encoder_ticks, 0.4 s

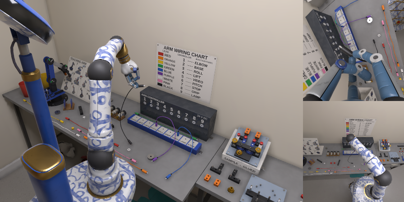R joints -34 14 0 81 -22 84 -91, 484 175 1220, 23 -30 -93, -56 73 -38, 15, tips 0 28 102, 8 2 144, -9 2 145. Torso joints 570. Base. Camera -380 -598 1841, 67 52 -53, 62 -79 1
1659,2211,2048,2971,1794,3002,1013,15,0,28,102,8,2,144,-9,2,145,570,0,0,2048

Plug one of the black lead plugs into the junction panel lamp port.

1733,2160,1992,3171,1816,2691,1175,0,0,28,102,-4,1,138,3,1,139,570,0,0,2048
